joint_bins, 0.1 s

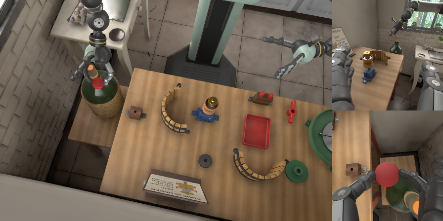R joints 105 89 -104 119 -57 -18 -154, 548 -453 180, 61 -1 -79, -2 -100 0, 41, tips 0 -31 144, 23 89 140, 0 27 146, -23 80 144. L joints -34 49 38 139 -48 35 145, 364 184 281, 33 -94 -7, -94 -33 -3, 126, tips 0 76 145, 23 -74 147, 0 -74 147, -23 -74 147. Torso joints 710. Camera 950 -135 1089, -34 -3 -94, -19 98 3

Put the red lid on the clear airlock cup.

136 143 125 135 124 131 121 53 128 128 128 128 128 128 128 128 128 128 128 128 128 128 128 128 128 128 128 255 128 128 128 128 128 128 128 128 128 128 128 128 128
